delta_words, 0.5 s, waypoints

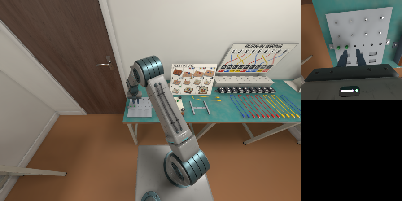R -129 695 544, 0 100 0, 100 0 0, 26. Base. Camera 1571, 0 78 63, 100 0 0

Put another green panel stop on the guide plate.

R left 20 down 23 near 1 tipaway 0 B500500500
